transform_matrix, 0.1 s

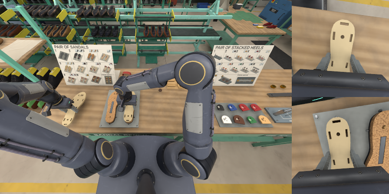R 345 111 51, -1 0 -100, 5 100 0, 55. L 319 484 54, 0 0 -100, -2 100 0, 56. Base. Head 0 56. Camera 43 2 627, 56 0 -83, 0 -100 0
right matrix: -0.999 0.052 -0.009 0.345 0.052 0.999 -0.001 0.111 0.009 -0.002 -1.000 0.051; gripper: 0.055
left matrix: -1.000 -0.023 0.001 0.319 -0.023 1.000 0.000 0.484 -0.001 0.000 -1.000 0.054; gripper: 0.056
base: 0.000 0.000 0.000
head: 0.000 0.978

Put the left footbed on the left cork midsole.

right matrix: -0.999 0.051 -0.008 0.344 0.051 0.999 -0.001 0.111 0.008 -0.001 -1.000 0.047; gripper: 0.046
left matrix: -1.000 -0.023 0.004 0.319 -0.023 1.000 0.002 0.484 -0.004 0.002 -1.000 0.054; gripper: 0.046
